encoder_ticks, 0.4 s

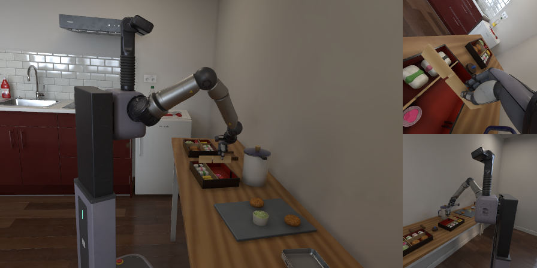R joints 142 38 -6 104 21 -36 -114, 450 -235 102, 0 0 -100, 38 92 0, 0, tips 13 33 104, 20 45 105, 5 45 105, -8 36 47. Torso joints 820. Base. Camera -489 -1211 557, 61 75 -25, 78 -62 7
3661,2475,1984,3228,2287,1638,752,0,13,33,104,20,45,105,5,45,105,-8,36,47,820,0,0,2048

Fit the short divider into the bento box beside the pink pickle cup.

3663,2480,1981,3228,2285,1635,750,0,15,47,99,19,39,102,4,38,102,-8,36,47,820,-5,-8,2049
